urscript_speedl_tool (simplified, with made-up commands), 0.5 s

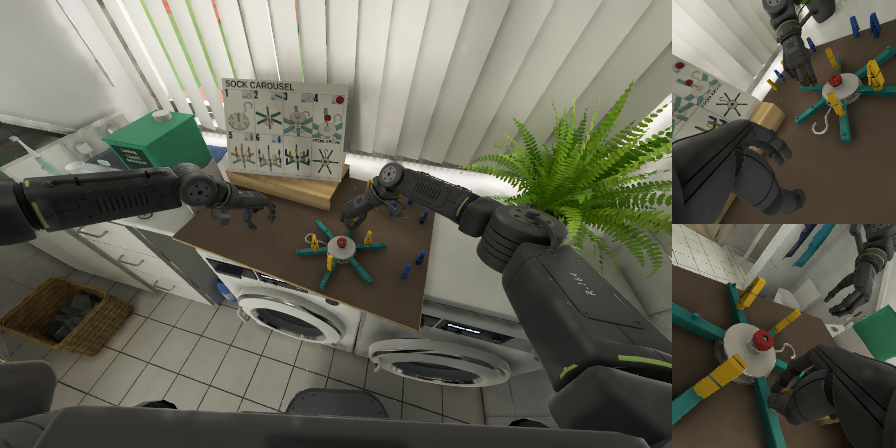R 49 532 448, -8 99 9, -98 -6 -21, 0, tips 17 34 103, 20 45 104, 1 44 103, -9 36 47, -18 35 42. L -201 459 401, 0 100 0, -73 0 -68, 36, tips 12 -15 104, 20 -63 105, 6 -64 105, -8 -34 55, -18 -33 50. Base. Head 2 49. Camera 584, 0 76 65, 100 0 0

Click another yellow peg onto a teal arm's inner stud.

right: speedl(in_tool([0.002, -0.001, 0.018, 0.00, 0.00, 0.00]), a=5)
right: rq_move(255)
right: set_thumb([-0.001, 0.002, -0.001])
right: set_index([0.000, 0.000, 0.001])
right: set_middle([0.002, 0.003, 0.003])
right: set_ring([0.000, 0.000, 0.000])
right: set_little([0.000, 0.000, 0.000])
left: speedl(in_tool([0.000, 0.000, 0.000, 0.00, 0.00, 0.00]), a=5)
left: rq_move(143)
left: set_thumb([0.000, 0.000, 0.000])
left: set_index([0.000, 0.000, 0.000])
left: set_middle([0.000, 0.000, 0.000])
left: set_ring([0.000, 0.000, 0.000])
left: set_little([0.000, 0.000, 0.000])
set_base([0.000, 0.000, 0.000])
set_head([0.00, 0.00])
